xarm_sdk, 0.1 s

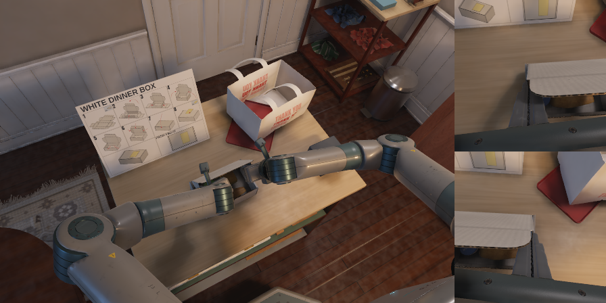R 625 -65 128, 51 0 -86, -8 -100 -5, 1. L 625 125 128, 51 0 -86, 7 -100 4, 1. Base. Camera 227 273 1106, 43 -26 -86, -46 -89 4
right.set_servo_cartesian([625.3, -64.7, 127.9, -176.9, -30.4, -6.0])
right.set_gripper_position(6)
left.set_servo_cartesian([624.9, 125.3, 127.8, 177.4, -30.8, 5.4])
left.set_gripper_position(6)
base.move(0.0, 0.0, 0.0)

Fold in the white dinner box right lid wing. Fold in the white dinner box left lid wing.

right.set_servo_cartesian([611.7, -65.1, 110.3, -175.1, -43.5, -7.1])
right.set_gripper_position(0)
left.set_servo_cartesian([611.4, 124.8, 110.3, 175.7, -43.4, 6.5])
left.set_gripper_position(0)
base.move(0.0, 0.1, 0.0)
